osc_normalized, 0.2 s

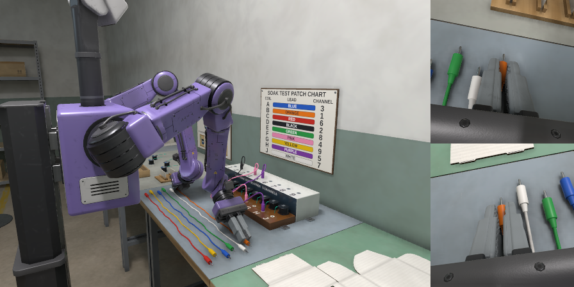R 413 -211 19, 3 -82 -58, -100 -4 0, 10. L 394 315 19, -3 82 -57, 100 4 1, 10. Base. Camera -32 -890 462, 45 87 -20, 89 -46 -1

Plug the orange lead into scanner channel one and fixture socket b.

[0.002, 0.007, 0.031, 0.000, 0.000, 0.000, 1.00, 0.002, -0.009, 0.031, 0.000, 0.000, 0.000, 1.00, 0.000, 0.000, 0.000]
